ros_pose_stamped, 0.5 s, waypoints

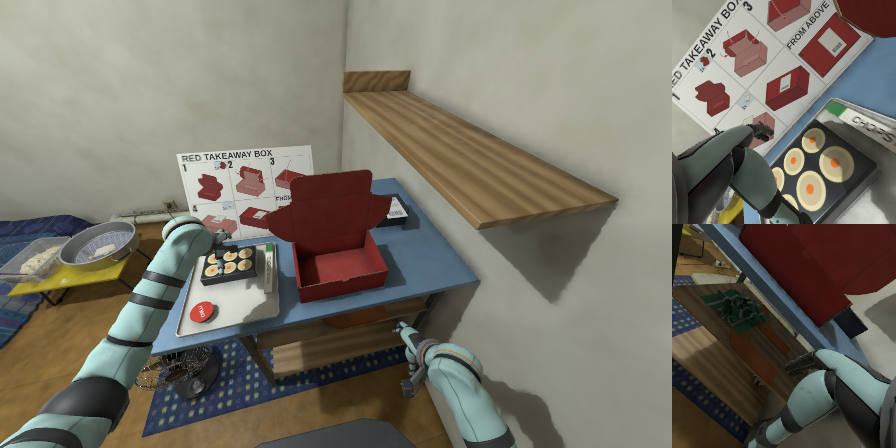R 305 -239 759, 0 0 -100, 100 0 0, 81, tips 13 -10 103, 18 89 104, 3 90 105. L 605 210 867, -2 0 -100, -100 -4 2, 81, tips 13 31 89, 18 -110 90, 3 -111 91. Base. Head -11 36. Camera 138 -16 1387, 72 -15 -68, -19 -98 2
right_pose: {position: {x: 0.3051, y: -0.2387, z: 0.7591}, orientation: {x: -0.707, y: -0.707, z: 0.001, w: 0.000}}
right_gripper: {position: 0.0806}
right_thumb: {thumb_x: 0.0126, thumb_y: -0.0104, thumb_z: 0.1033}
right_index: {index_x: 0.0178, index_y: 0.0890, index_z: 0.1043}
right_middle: {middle_x: 0.0034, middle_y: 0.0896, middle_z: 0.1053}
left_pose: {position: {x: 0.6053, y: 0.2102, z: 0.8675}, orientation: {x: 0.721, y: -0.693, z: -0.007, w: 0.004}}
left_gripper: {position: 0.0806}
left_thumb: {thumb_x: 0.0126, thumb_y: 0.0313, thumb_z: 0.0889}
left_index: {index_x: 0.0178, index_y: -0.1099, index_z: 0.0896}
left_middle: {middle_x: 0.0033, middle_y: -0.1109, middle_z: 0.0910}
base: {forward: 0.0000, left: 0.0000, turn_left: 0.000}
head: {pan: -0.188, tilt: 0.630}

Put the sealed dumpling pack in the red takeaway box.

right_pose: {position: {x: 0.3050, y: -0.2389, z: 0.7589}, orientation: {x: -0.707, y: -0.707, z: 0.000, w: 0.001}}
left_pose: {position: {x: 0.6080, y: 0.2124, z: 0.8679}, orientation: {x: 0.721, y: -0.693, z: 0.000, w: -0.001}}
left_thumb: {thumb_x: 0.0126, thumb_y: 0.0314, thumb_z: 0.0888}
left_index: {index_x: 0.0177, index_y: -0.1101, index_z: 0.0892}
left_middle: {middle_x: 0.0034, middle_y: -0.1111, middle_z: 0.0913}
base: {forward: -0.0001, left: 0.0002, turn_left: 0.000}
